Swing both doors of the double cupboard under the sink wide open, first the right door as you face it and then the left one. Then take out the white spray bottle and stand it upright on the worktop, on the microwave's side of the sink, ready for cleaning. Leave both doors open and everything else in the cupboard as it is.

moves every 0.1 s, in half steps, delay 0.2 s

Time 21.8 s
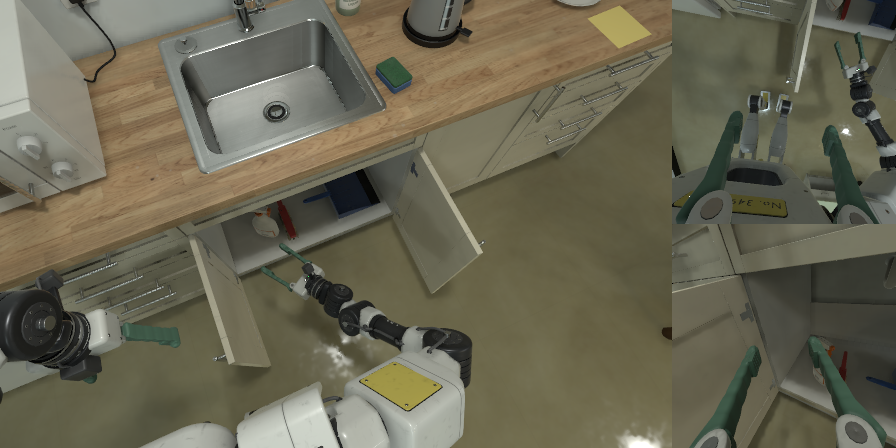C568 R450782343421525555557499582075e557713263 L415667261503600493592500539124e346589236

R509492605495496494500e471488559
R510492607495498494500e465486561
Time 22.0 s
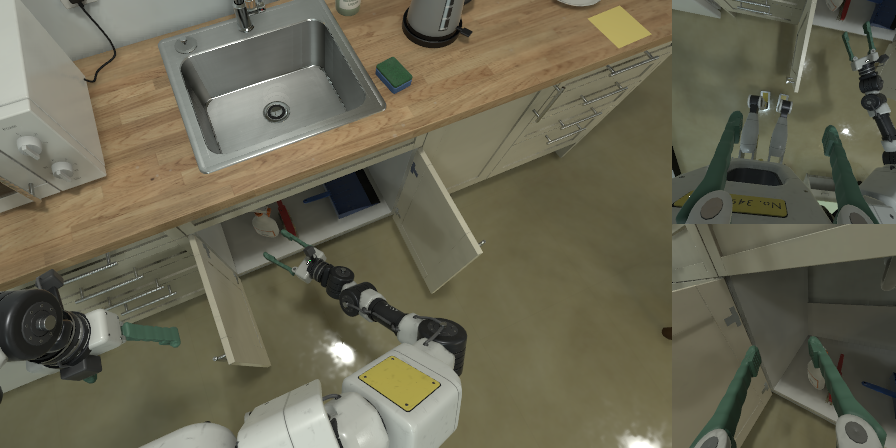C568 R451782355420527554556499583075e554713268 L415667261503600493592500539124e346589236

R511492604496498493500
R509494587496498493500
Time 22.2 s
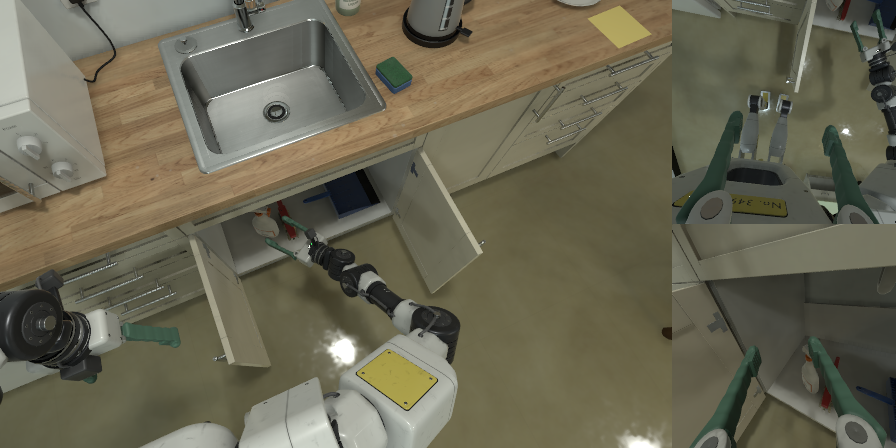C568 R451781367420529553555500584075e550712275 L415667261503600493592500539124e346589236

R507494568496498495500
R503494547496500495500
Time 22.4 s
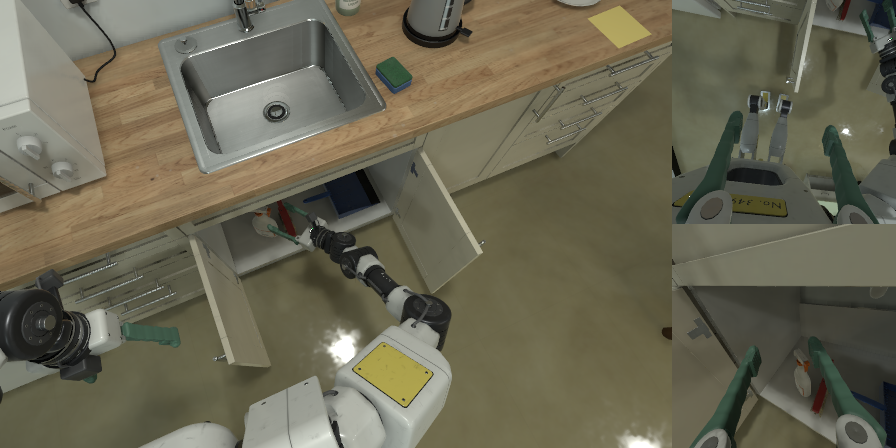C568 R452780376420531551554499584075e545711280 L415667261503600493592500539124e346589236

R502496530
R503498514
